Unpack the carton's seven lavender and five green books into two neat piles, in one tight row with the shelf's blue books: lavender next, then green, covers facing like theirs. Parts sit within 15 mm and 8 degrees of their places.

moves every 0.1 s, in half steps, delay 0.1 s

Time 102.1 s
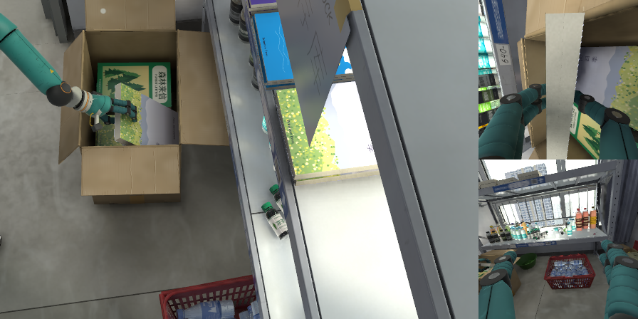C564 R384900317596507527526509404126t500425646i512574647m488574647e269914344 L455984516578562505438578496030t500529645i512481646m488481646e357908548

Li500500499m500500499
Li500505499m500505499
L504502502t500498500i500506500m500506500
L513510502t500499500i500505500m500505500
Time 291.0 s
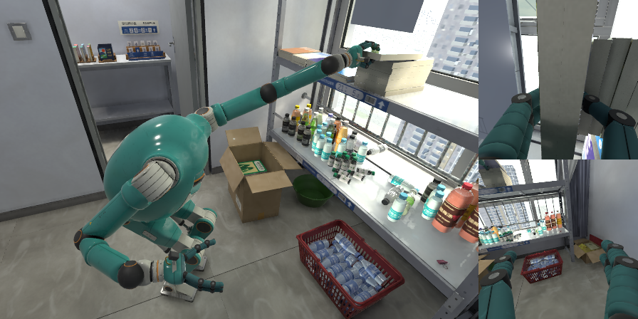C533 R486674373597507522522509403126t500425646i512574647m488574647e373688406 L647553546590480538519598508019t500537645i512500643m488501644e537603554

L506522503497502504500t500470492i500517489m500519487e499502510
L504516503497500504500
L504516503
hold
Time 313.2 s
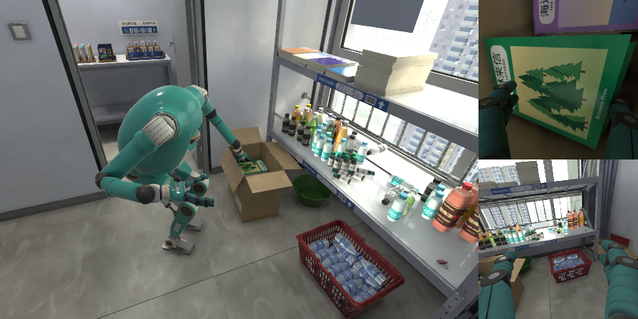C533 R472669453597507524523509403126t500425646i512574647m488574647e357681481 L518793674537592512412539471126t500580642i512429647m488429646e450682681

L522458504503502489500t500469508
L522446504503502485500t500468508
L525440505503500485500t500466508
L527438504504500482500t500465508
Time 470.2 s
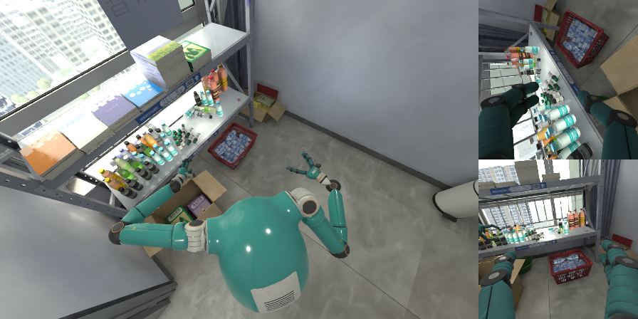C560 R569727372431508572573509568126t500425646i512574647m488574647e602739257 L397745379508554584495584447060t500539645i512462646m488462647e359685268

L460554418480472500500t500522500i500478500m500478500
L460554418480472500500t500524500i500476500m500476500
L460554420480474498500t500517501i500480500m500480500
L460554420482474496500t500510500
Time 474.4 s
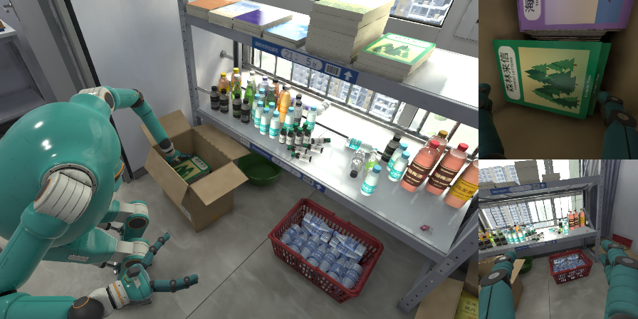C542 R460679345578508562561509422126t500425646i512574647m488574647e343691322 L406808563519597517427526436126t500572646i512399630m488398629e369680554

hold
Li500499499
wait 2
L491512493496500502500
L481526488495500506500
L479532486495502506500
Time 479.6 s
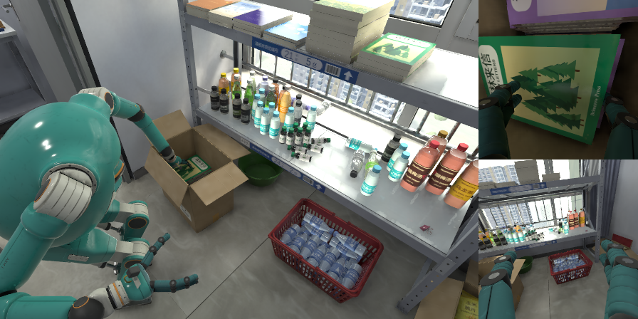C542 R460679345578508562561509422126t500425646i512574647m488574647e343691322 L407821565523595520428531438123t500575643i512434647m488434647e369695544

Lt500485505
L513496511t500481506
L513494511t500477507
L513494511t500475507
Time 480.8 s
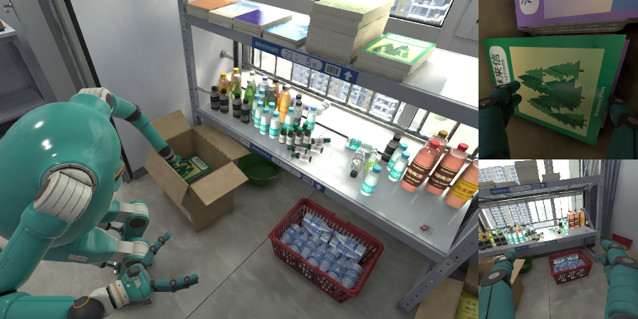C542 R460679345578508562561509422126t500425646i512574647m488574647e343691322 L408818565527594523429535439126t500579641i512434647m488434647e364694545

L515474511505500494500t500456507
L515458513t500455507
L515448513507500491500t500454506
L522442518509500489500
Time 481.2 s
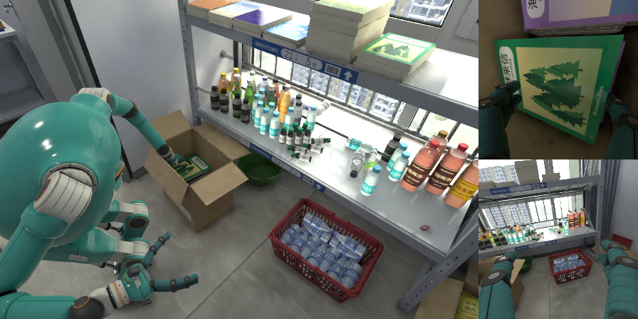C542 R460679345578508562561509422126t500425646i512574647m488574647e343691322 L407814565527593524429536439124t500575643i512434647m488434647e360691547

L528436522513500485500
L530432524516500481500t500462503
L532430523518500478500
L534430523522500474500e456484500
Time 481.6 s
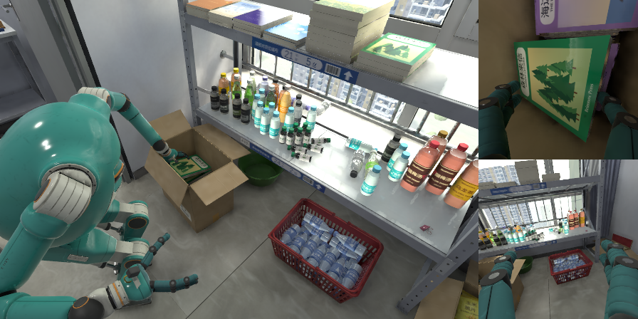C542 R460679345578508562561509422126t500425646i512574647m488574647e343691321 L406802564532590528432543441118t500569645i512434647m488434647e351683551

L536434523526502470500e449496490
L538436523527502466500
L538442525527500466500
L534450521525500468500t500473501
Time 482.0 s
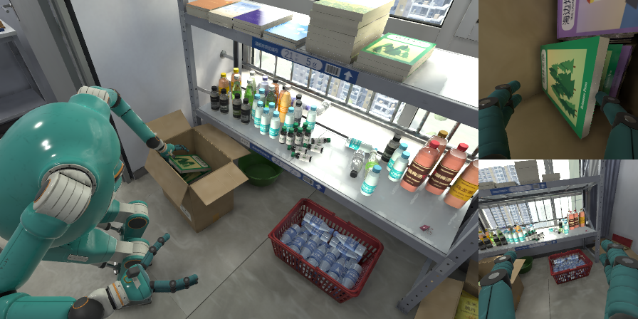C542 R460680345578508562561509422126t500425646i512574647m488574647e343691322 L408788566544581539438559448108t500560647i512434647m488434647e341679551

L506464503520500474500t500495500
L504470500518500478500t500505500
L502476498516500481500t500511500
L504478498514500481500t500513499
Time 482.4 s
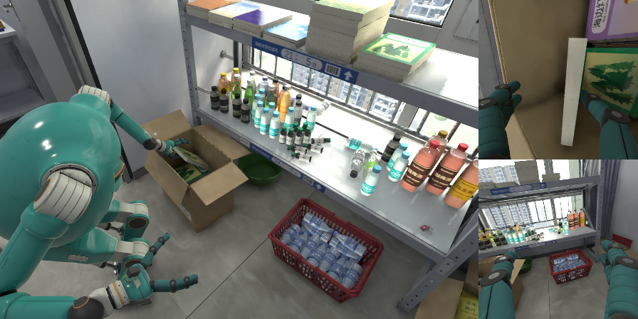C542 R460679345578508562561509422126t500425646i512574647m488574647e343691322 L412779569558565550451576458089t500540649i512434647m488434647e332683545

L504476500516502479500t500514499
L504474502518502476500t500513498e482522473
L506472501520500476500t500511498
L506474501518500478500t500509498
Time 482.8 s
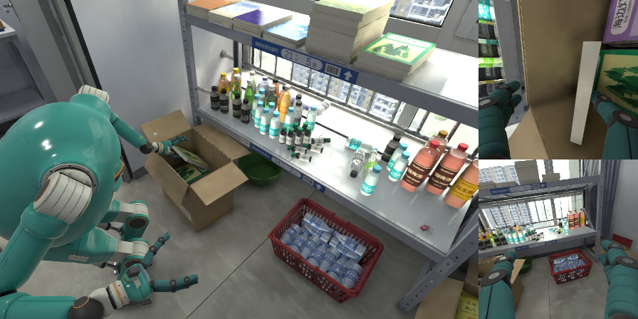C542 R460679345578508562561509422126t500425646i512574647m488574647e343691321 L413774570566549557463587468109t500560647i512434647m488434647e327688539

L504484502511500487500t500506499
Lt500503499
hold
hold
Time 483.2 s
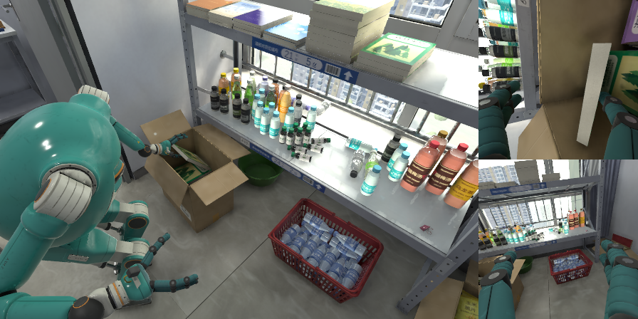C542 R460679345578508562561509422126t500425646i512574647m488574647e343691321 L413770570570537561472593476121t500572644i512434647m488434647e326691536

Lt500497501
Lt500496502i500504500m500504500
L502504502498500504500t500495502i500511500m500512500
L504510504495500506500i500511500
L504512504493500509500t500497501i500511500m500511500
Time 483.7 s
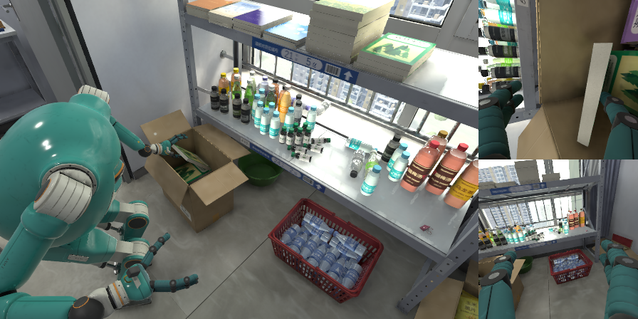C542 R460679345578508562561509422126t500425646i512574647m488574647e343691321 L414771570569539560470592475113t500571644i512441647m488441647e326690537

L502514504491500511500i500511500m500511500
L502514504493500509500i500511500m500512500
L504512504493500509500i500511500m500512500
L504512504493500511500t500497501i500512500m500512500
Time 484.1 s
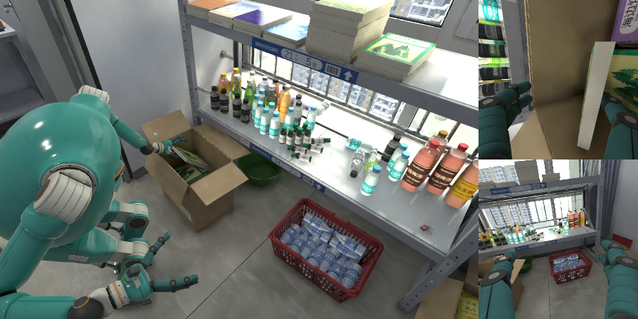C542 R460679345578508562561509422126t500425646i512574647m488574647e343691321 L414774571566548558464588469100t500571645i512454647m488455647e328689539

L504512502493500511500i500512500m500512500
L502514502491500509500i500512500m500512500
L502512504491500509500i500512500m500512500
L502512504493500511500t500486501i500501499m500501499
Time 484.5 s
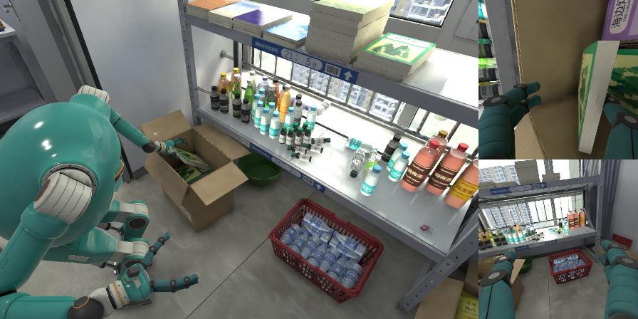C542 R460679345578508562561509422126t500425646i512574647m488574647e343691321 L415777571563555555458583464087t500571645i512466647m488467647e330688541

L502512504493500511500t500477502i500505498m500504498
L502514504493500509500t500467501i500511496m500511496
L502514504493500509500t500466499i500517495m500517495
L504512506493500511500t500474498
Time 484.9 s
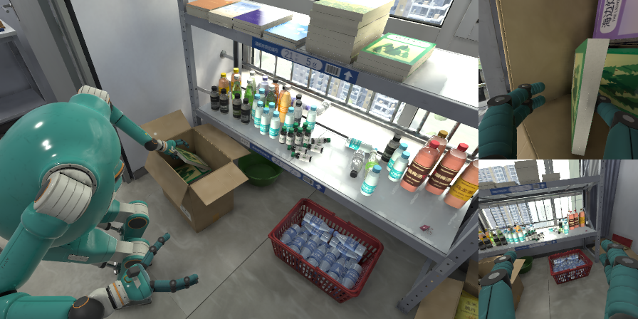C542 R460679345578508562561509422126t500425646i512574647m488574647e343691321 L415780572559563550452577459052t500547647i512477644m488478644e334686545

L504512506493500511500t500472492i500520495m500520495
L507518507495500506500t500476491i500520495m500520495
L513524513t500482493i500517497m500517497
L517532517t500502504i500481506m500480506e527526492
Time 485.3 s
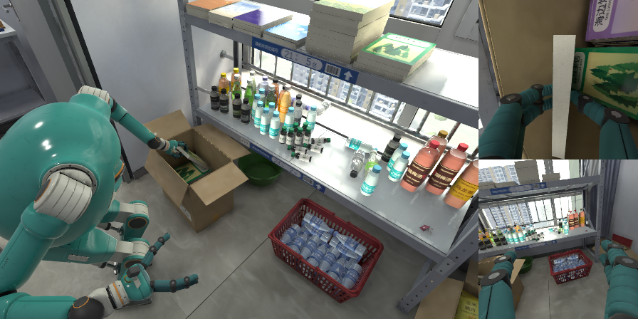C542 R460679345578508562561509422126t500425646i512574647m488574647e343691321 L416783573555569548448573456015t500524643i512492641m488492642e337685546

L524538520i500477505m500477505e531532487
L517528515t500502504i500475503m500475503e521526488
Li500492501m500492501
Li500502500m500502500
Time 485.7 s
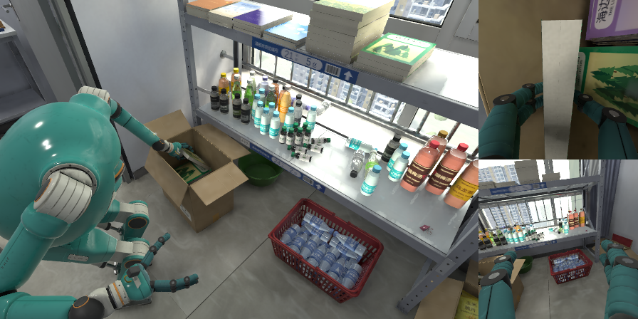C542 R460679345578508562561509422126t500425646i512574647m488574647e343691322 L419790576555569547447572455041t500529647i512470647m488470647e342690544

Lt500497500i500506499m500506499
L502500502t500495499m500505499
L504504504i500506499m500507499
L506508505t500496498i500505500
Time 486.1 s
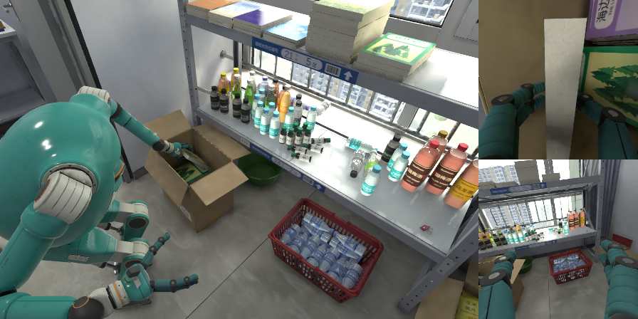C542 R460679345578508562561509422126t500425646i512574647m488574647e343691322 L419790576555569547447572455035t500528647i512475646m488475647e342691544

L506506503m500505500
Li500504500m500505500
Lt500499499i500505500m500504500
Lt500499500i500505500m500505500
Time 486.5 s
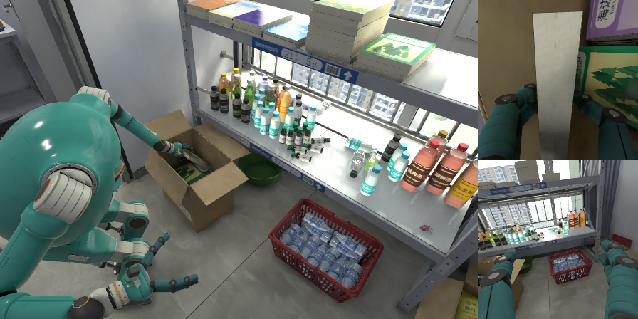C542 R460679345578508562561509422126t500425646i512574647m488574647e343691322 L420791576555569547447572455029t500527646i512480646m488481646e343691544

Lt500499500i500505500m500505500
Lt500499500i500505500m500505500
Li500505500m500505500
L500498502i500505500m500505500
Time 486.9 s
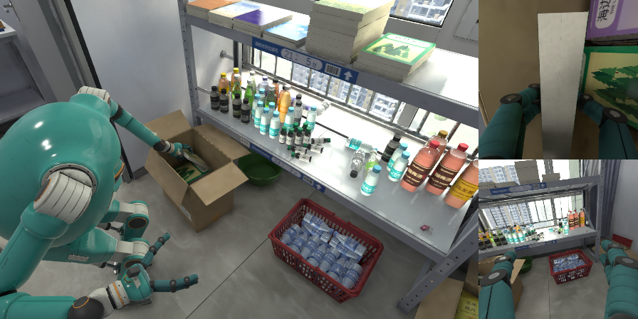C542 R460679345578508562561509422126t500425646i512574647m488574647e343691322 L420791576555569547447572455025t500528646i512485647m488487647e343691544

Li500505500m500505500
Li500505500m500505500
Lt500498499i500505500m500505500
L500498500i500502500m500501500
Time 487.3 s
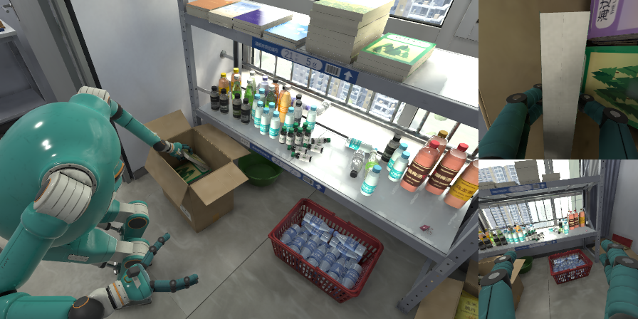C542 R460679345578508562561509422126t500425646i512574647m488574647e343691322 L420791576555569547448572455019t500529646i512492647m488494647e343691544

Lt500491498i500504498m500504498
Lt500479494i500511494m500511494
Lt500470488i500518490m500518490
Lt500470487i500518490m500519489
Li500519490m500520489
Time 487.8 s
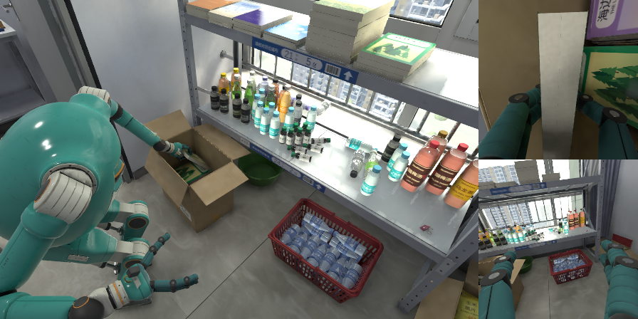C542 R460679345578508562561509422126t500425646i512574647m488574647e343691322 L420791576555569547448572455014t500526645i512495645m488495646e343691544

L500496500
hold
L500492498
L494476495
L487456489
L487436487502500498500
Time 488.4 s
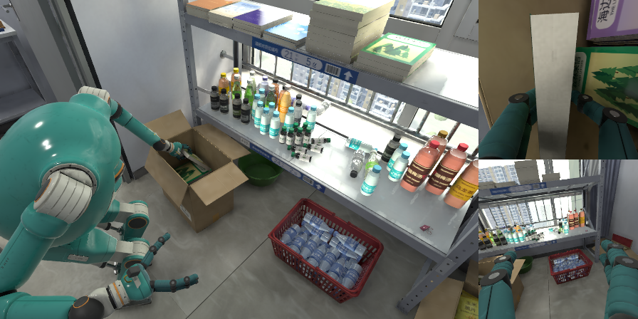C542 R460679345578508562561509422126t500425646i512574647m488574647e343691322 L420789576555569547448572455014t500526645i512494646m488495646e342689545

L487422489e479438532
L491410493502500498500t500472489i500521489m500522488e485426535
L496400496504500496500e487418533
L496394498504500496500e493412531
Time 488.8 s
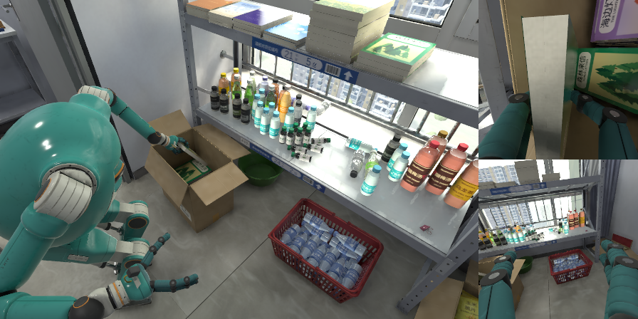C542 R460679345578508562561509422126t500425646i512574647m488574647e343691322 L417773574555568548448573455014t500526645i512494646m488494646e337676552

L496390498504500496500e498406528
L498390498504500496500e506402524
L500392498506500496500e518394521
Re500500500 L502402496505502494500e525400516
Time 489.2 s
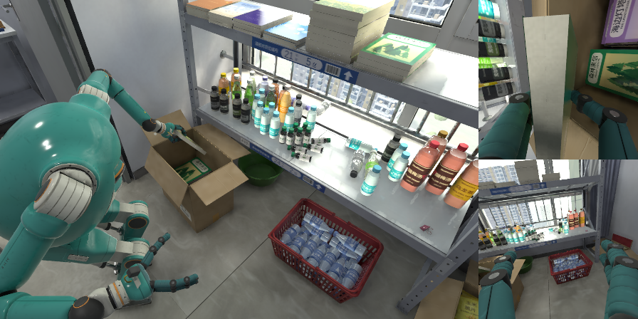C542 R460679345578508562561509422126t500425646i512574647m488574647e343692322 L417749573557566549450575457014t500526645i512494646m488495646e337654558

L505416492e523408506
L516426481502506496500e500442496
L533432467504514496500
L550442454506520496500
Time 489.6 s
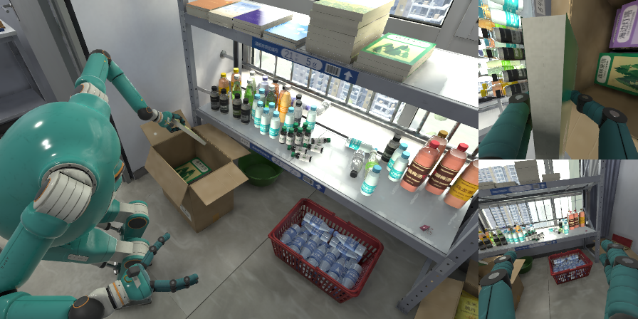C542 R460680345578508562561509422126t500425646i512574647m488574647e343692321 L419728570561564548450577460014t500526645i512494646m488495647e340633559

L567450442504526496500e528484504
L575458436504530496500e545484506
L575462434503530494500e555480507
L575462436501530494500
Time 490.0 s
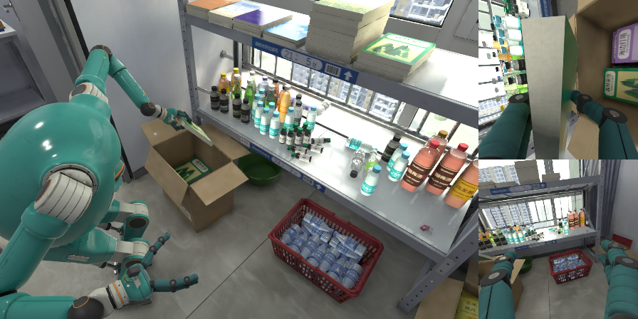C542 R460679345578508562561509422126t500425646i512574647m488574647e343692321 L432719559569561538446579471014t500526645i512494646m488495647e346630560

L575462436502530496500
L573464434502530496500
L573462434502532496500
L573462434502532496500
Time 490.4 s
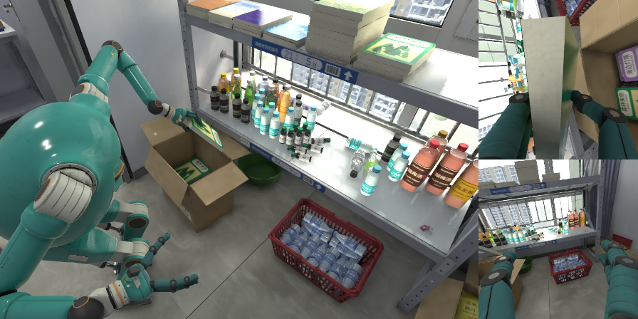C542 R460679345578508562561509422126t500425646i512574647m488574647e343691322 L449712544578559521443581484014t500526645i512494646m488495647e359625561

L575462434502530496500i500521488m500522487e571470484
L575462436502530496500e569472480
L575462436499530494500e562474479
L573462436499530494500e562478475
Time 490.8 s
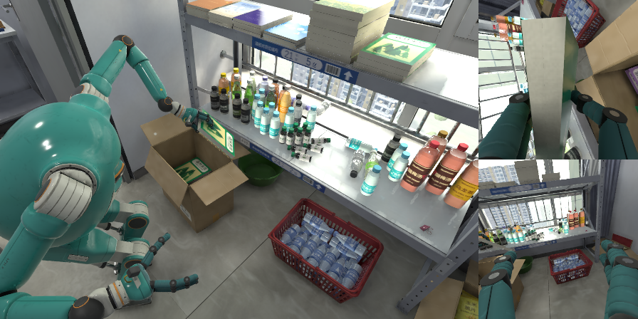C542 R460679345578508562561509422126t500425646i512574647m488574647e343691322 L466704529582557502443582499014t500526645i512494646m488495647e375618558

L575462434500530496500e560480473
L558470449500522496500
L524484476500510498500
L502494498500502498500
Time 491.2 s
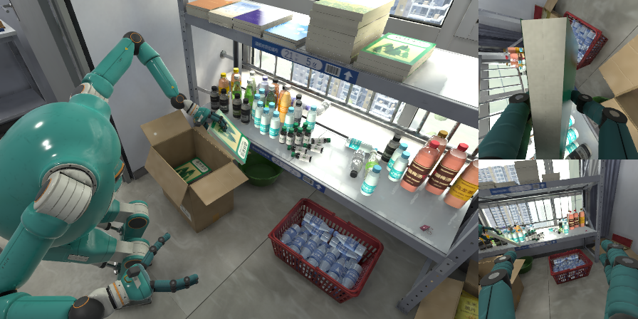C542 R460679345578508562561509422126t500425646i512574647m488574647e343691322 L482697515582555485446584510014t500526645i512494646m488495647e388613552

hold
hold
B501499499
B503496497
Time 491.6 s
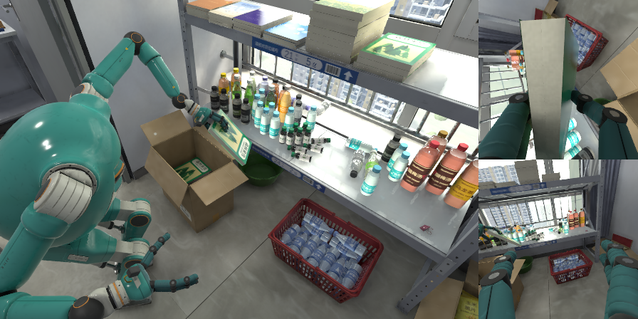C542 R460679345578508562561509422126t500425646i512574647m488574647e343691322 L482697514582555484446584510014t500526645i512494646m488495647e388613552

B505492494
B508488491
Lt500473489m500523486 B510484487
B513480484
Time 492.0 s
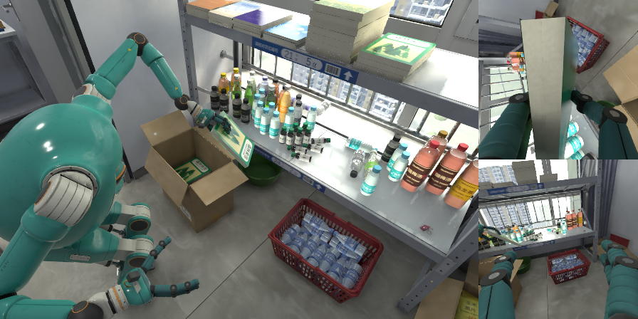C542 R461679340579508561560509421126t500425646i512574647m488574647e344691319 L486697510582555482446584511014t500526645i512494646m488495647e393613549

B515476482
B517473479
B519470477
B521468475
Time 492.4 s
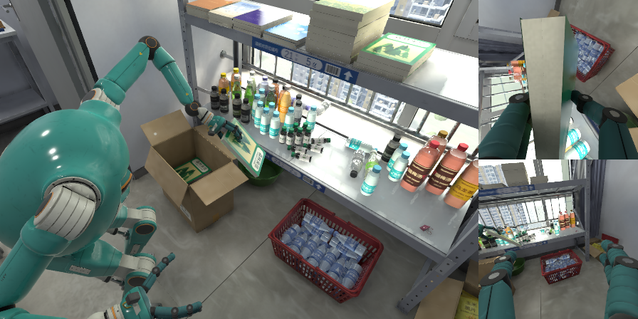C542 R466679326582508556556509417126t500425646i512574647m488574647e347691312 L500697494581555478447584514014t500526645i512494646m488495646e409613538

B522466474
B522464472
B523463471
B524462471
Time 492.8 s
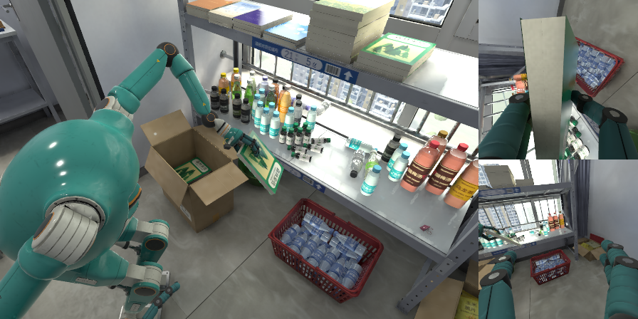C542 R471679305587508549549509413126t500425646i512574647m488574647e351691300 L518697470579555472448584518014t500526645i512494646m488495646e431613521

B524462471
B523462471
B523463471
B523464472
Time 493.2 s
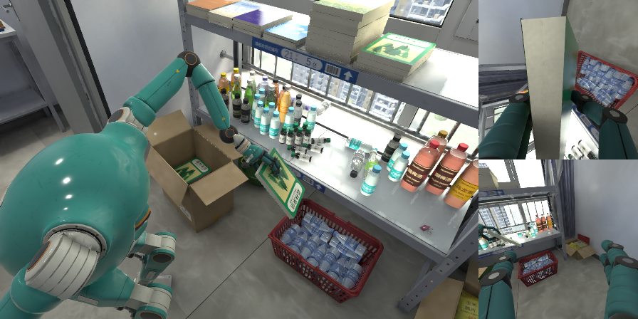C542 R474680281591508541541509409126t500425646i512574647m488574647e355691287 L537697441576555465450584523014t500526645i512494646m488495646e454613500

B522466473
B520468475
B519470477
B517473479
